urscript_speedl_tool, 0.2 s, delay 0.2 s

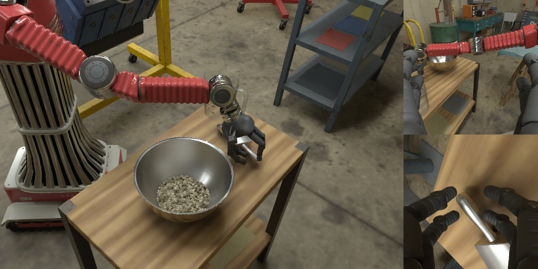R 197 784 740, 47 86 -19, -86 49 11, 33, tips 18 -25 146, 18 24 147, -18 24 147, -18 -24 147. L -115 412 1260, -18 7 -98, -98 0 18, 126, tips 18 74 147, 18 -74 147, -18 -74 147, -18 74 147. Camera 828, 4 69 72, 100 -6 0

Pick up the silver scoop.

speedl(in_tool([-0.024, -0.001, -0.007, 0.00, -0.25, -0.50]), a=5) # right
rq_move(187) # right
set_thumb([0.000, 0.000, 0.000]) # right
set_index([0.000, 0.000, 0.000]) # right
set_middle([0.000, 0.000, 0.000]) # right
set_ring([0.000, 0.000, 0.000]) # right
speedl(in_tool([0.000, 0.000, 0.000, 0.00, 0.00, 0.00]), a=5) # left
rq_move(0) # left
set_thumb([0.000, 0.000, 0.000]) # left
set_index([0.000, 0.000, 0.000]) # left
set_middle([0.000, 0.000, 0.000]) # left
set_ring([0.000, 0.000, 0.000]) # left
